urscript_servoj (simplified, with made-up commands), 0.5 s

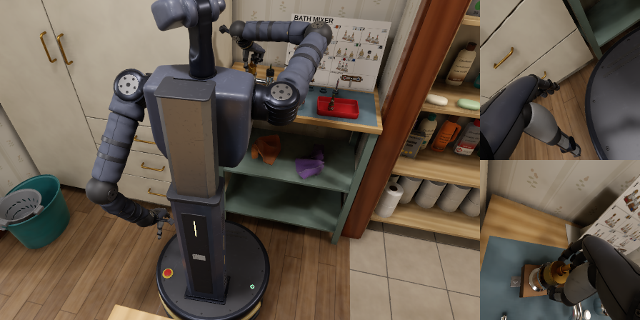R joints 107 21 -103 98 69 -93 108, 570 -78 977, 0 0 -100, 85 -53 0, 29, tips 14 16 124, 15 77 126, 7 45 63, -10 43 56, -22 42 50. L joints -46 13 -13 74 52 14 -36, 68 242 409, 0 0 -100, -100 0 0, 96, tips 15 12 123, 21 -106 124, 4 -106 125, -13 -107 122, -28 -104 102. Torso joints 626. Base. Camera -770 -228 1673, 72 10 -68, 16 -99 1
right: servoj([1.8675, 0.3680, -1.8003, 1.7182, 1.2113, -1.6152, 1.8900])
right: rq_move(177)
right: set_thumb([0.014, 0.016, 0.124])
right: set_index([0.015, 0.077, 0.126])
right: set_middle([0.007, 0.045, 0.063])
right: set_ring([-0.010, 0.043, 0.056])
right: set_little([-0.022, 0.042, 0.050])
left: servoj([-0.8099, 0.2342, -0.2268, 1.2981, 0.9055, 0.2530, -0.6310])
left: rq_move(0)
left: set_thumb([0.015, 0.012, 0.123])
left: set_index([0.021, -0.106, 0.124])
left: set_middle([0.004, -0.106, 0.125])
left: set_ring([-0.013, -0.107, 0.122])
left: set_little([-0.028, -0.104, 0.102])
set_torso([0.626])
set_base([0.000, 0.000, 0.0000])

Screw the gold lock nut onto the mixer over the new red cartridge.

right: servoj([1.8357, 0.6475, -1.7719, 1.8151, 1.3011, -1.0089, 0.8469])
right: rq_move(178)
right: set_middle([0.006, 0.044, 0.063])
right: set_little([-0.021, 0.041, 0.051])
left: servoj([-0.8067, 0.2371, -0.2304, 1.2939, 0.9058, 0.2551, -0.6269])
